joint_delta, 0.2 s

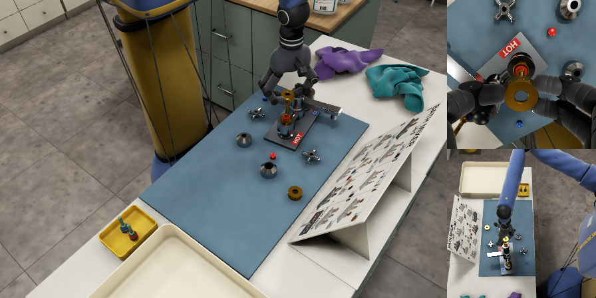R joints 101 23 -115 115 -68 1 -63, 641 -33 170, 0 0 -100, -45 -89 0, 30, tips 0 -29 159, 15 23 160, -15 24 160. Torso joints 861. Camera 1188 -670 885, -54 39 -74, 64 76 -7

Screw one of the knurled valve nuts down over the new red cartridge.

R475496486488514473491485t500504498i500497499m500495498
